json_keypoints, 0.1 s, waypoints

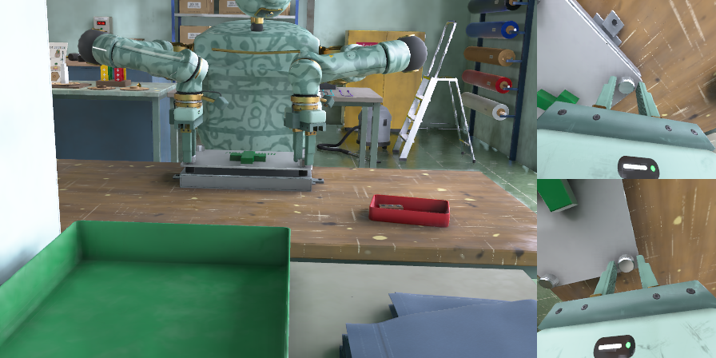R 506 -137 77, -1 0 -100, 100 -4 -1, 36. L 506 141 77, 1 1 -100, 83 56 1, 36. Base. Camera 1954 113 377, -97 -4 -24, -4 100 2
{"right": {"points": [507.3, -136.5, 196.7, 478.5, -135.6, 76.9, 534.2, -137.9, 76.5]}, "left": {"points": [504.9, 140.5, 197.3, 528.8, 156.7, 77.6, 482.5, 125.6, 77.1]}, "base": [0.0, 0.0, 0.000]}

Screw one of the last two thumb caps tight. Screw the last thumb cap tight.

{"right": {"points": [507.9, -135.4, 196.8, 485.6, -153.8, 77.1, 528.1, -117.8, 76.6]}, "left": {"points": [505.2, 140.8, 197.8, 512.2, 168.4, 77.9, 499.1, 114.1, 77.7]}}
